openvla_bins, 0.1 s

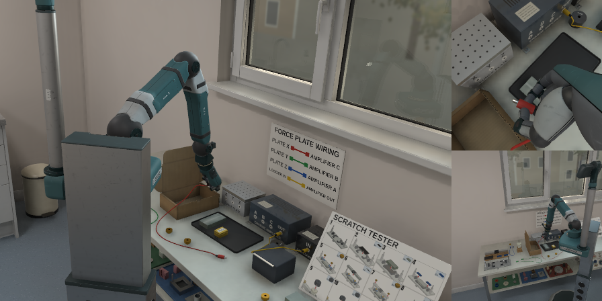R -76 153 1968, -31 44 84, 66 74 -14, 2, tips 18 34 106, 18 57 108, 6 45 63. Base. Camera 1012, 6 -93 -36

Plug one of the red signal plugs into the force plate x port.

134 134 138 130 139 136 0 128 128 128 128 128 128 128 128 128 128 128 128
